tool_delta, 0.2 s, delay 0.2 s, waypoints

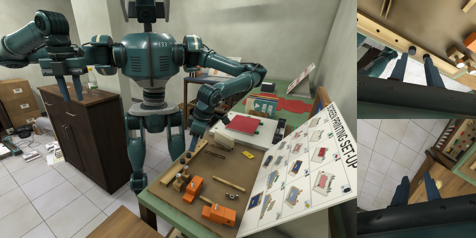R -346 157 520, 1 100 -1, 99 0 15, 29. L 54 356 531, -22 97 6, -27 0 -96, 34. Base. Camera 450, 0 42 91, 100 1 0

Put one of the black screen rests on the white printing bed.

R500500500500500500500 L490483522496496479500 B500500499
